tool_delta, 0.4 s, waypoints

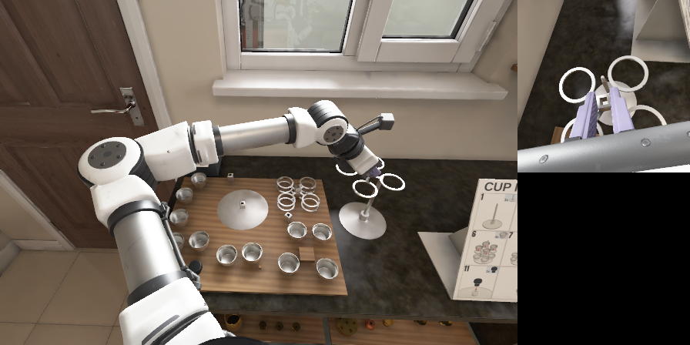R 276 404 448, 68 71 21, 29 1 -96, 18. Base. Head -15 43. Camera 635, 0 68 73, 100 0 0

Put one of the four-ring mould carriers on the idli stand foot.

R531500536500500500482 B500500500
